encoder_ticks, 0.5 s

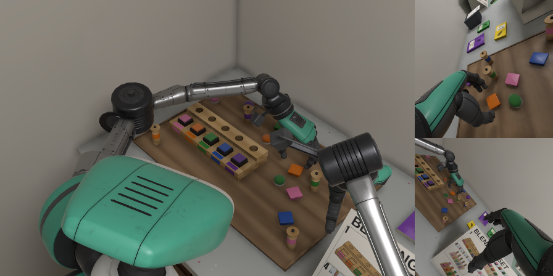R joints 144 49 -73 108 -74 96 -138, 419 -113 360, 0 -1 -100, 91 42 0, 96, tips 15 -12 123, 21 106 124, 4 106 125, -13 107 122, -28 104 102. L joints 115 49 -101 74 122 -60 -44, 645 215 58, -1 0 -100, -48 88 1, 52, tips 15 -13 124, 23 -80 125, 6 -80 125, -10 -39 65, -22 -40 59. Torso joints 142. Base. Camera -60 -443 1009, 40 61 -68, 83 -56 -2
3690,2608,1218,3278,1211,3140,478,96,15,-12,123,21,106,124,4,106,125,-13,107,122,-28,104,102,3358,2602,903,2886,3431,1360,1553,52,15,-13,124,23,-80,125,6,-80,125,-10,-39,65,-22,-40,59,142,0,0,2048

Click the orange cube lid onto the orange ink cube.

3690,2608,1218,3278,1211,3140,478,96,15,-12,123,21,106,124,4,106,125,-13,107,122,-28,104,102,3348,2600,903,2887,3425,1375,1554,51,15,-15,124,23,-78,125,6,-79,125,-10,-40,66,-21,-39,60,142,0,0,2048
